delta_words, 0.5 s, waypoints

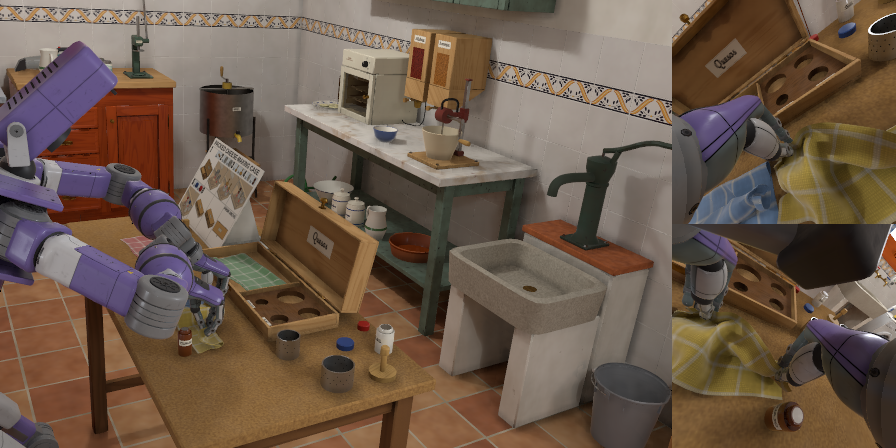R -243 825 1433, 0 100 0, 97 0 24, 0, tips 15 39 125, 22 50 126, 2 47 125, -13 47 121. L -248 838 1587, 0 100 0, -86 0 -51, 0, tips 15 -40 125, 22 -54 127, 2 -49 125, -12 -47 121. Base. Camera 877, 3 35 93, 100 -8 0

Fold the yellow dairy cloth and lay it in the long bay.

R right 10 up 35 near 11 ccw 7 open 1t504535482i497479490m503491495r500500500 L left 25 up 38 near 15 tipaway 0t504465482i497522490m503510494r500500500
